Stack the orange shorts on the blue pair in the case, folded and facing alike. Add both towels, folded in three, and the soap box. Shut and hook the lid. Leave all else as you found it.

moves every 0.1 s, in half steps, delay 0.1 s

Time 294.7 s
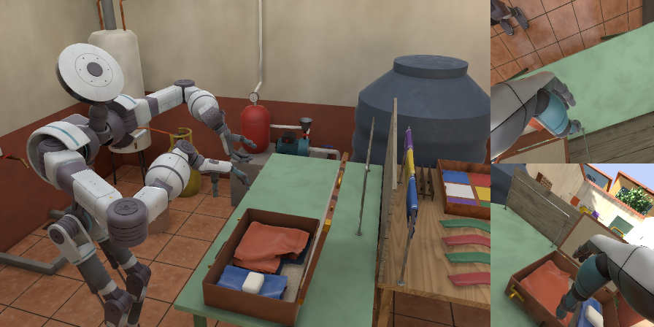C525 R479695611534594499594466495119t522488652i530628654m506628655e408660500 L500690689595531490531405497036t521470653i529414654m506414655e412643790

hold
hold
R508486494t500504501i500498501m500498500
R518472486500502500500t500507501i500494501m500495500
R531454477500504500500t500510501i500491501m500492500
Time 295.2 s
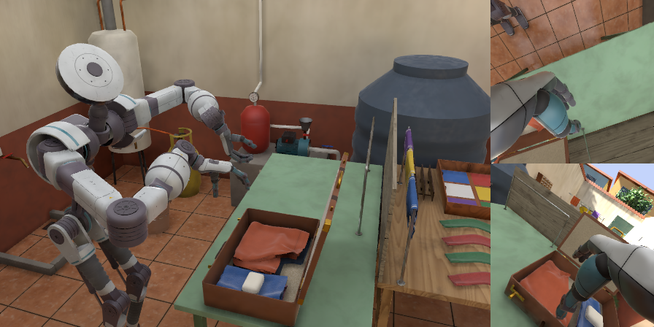C525 R479694611534594499594466495118t522489653i530627654m506628655e407660500 L500690689595531490531405497036t521470653i529414654m506414655e412643790

R539444471500506500500t500511500i500490500m500490500e498462492
R549432463500506500500i500491499m500489500e496456493
R554428461500506500500i500492499m500489500e496456493
R559430458500506500500t499501498i500491499m500489499e497460495
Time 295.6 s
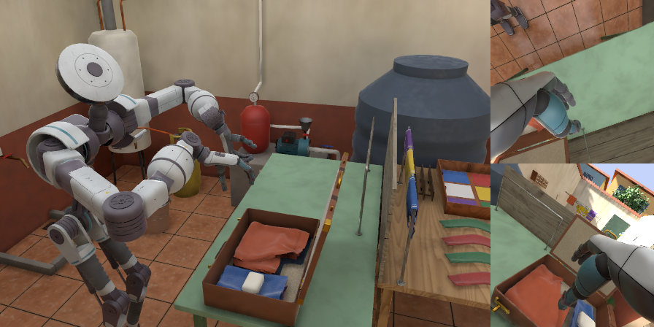C525 R488681604534594497594466491090t522503654i530613655m506615655e407650498 L500690689595531490530405497036t521470653i529414654m506414655e412643790

R561432457499508498500t499504500i500491500m500489500e501462497
R562434459499508498500t500508500i500490500m500489500e502464499
R562438459499506498500t500511500i500489500m500489500e502468504
R566440457499506498500t500510500i500494500m500495500e503472505
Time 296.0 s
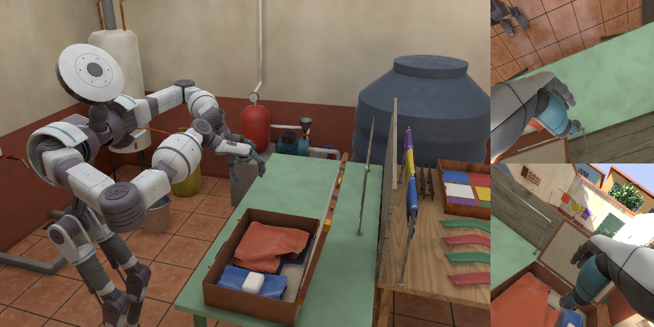C525 R501667595533594495593466486072t521508653i530601654m506601655e407643498 L500690689595531490531405497036t521470653i529414654m506414655e412643790

R566448457500508500500t500510500i500495500m500495500e505474506
R567454456500508500500t500503500i500500501m500499500e509478509
R568454458499506498500t500505500i500494500m500496500e510478511
R570456457499506498500t500499500i500499500m500499500e511480512
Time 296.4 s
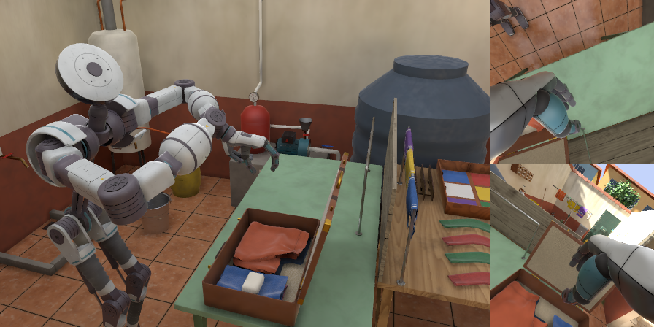C525 R513657588533594494593467482057t521518653i530596655m506595654e408639500 L500690689595531490531405497036t521470653i529414654m506414655e412643790

R570460457500506500500t500503500i500498500m500499500e514480518
R574464455501506502500t500504500i500498500m500499500e518482522
R575466454501506502500t501514498i500491498m500496499e519482524
R580472454501506502500t500502500i500500499m500499500e524484528
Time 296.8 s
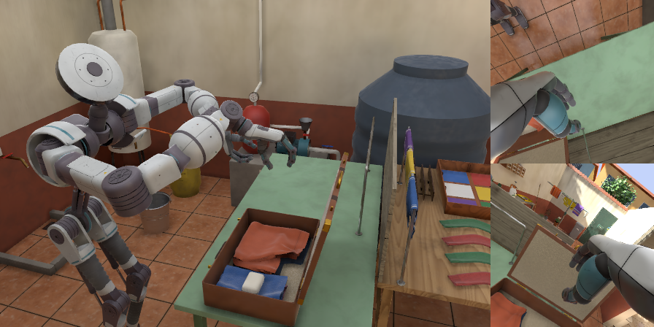C525 R528648578531595492592468478053t521520653i530593655m506594654e411634503 L500690689595531490530405497036t521470653i529414654m506414655e412643790

R582468453500508500500t500499500i500503500m500501500e523480531
R582474455500506500500e528484537
R582474455500506500500e531484542
R579480457501506502500e530486545
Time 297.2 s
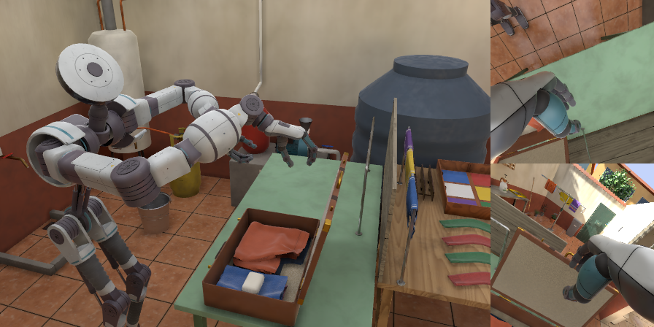C525 R544642569528596492592471474049t521523653i530593654m506593654e417630510 L500690689595531491531405497036t521470653i529414654m506414655e412643790

R573484462500506500500e530488545
R557490470500504500500e524492537
R541496479e517496527
R521492489
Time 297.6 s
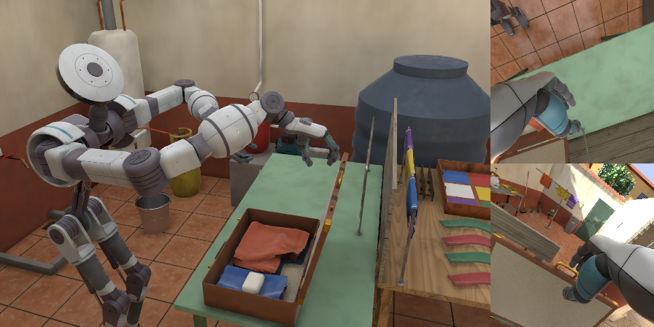C525 R559639561525596492592474471050t521523653i530593654m506593654e423628520 L500691689595531491531405497036t521470653i529414654m506414655e412643790

R507498496498502496500
hold
hold
R505502497500500500500t500502500i500499500m500499500
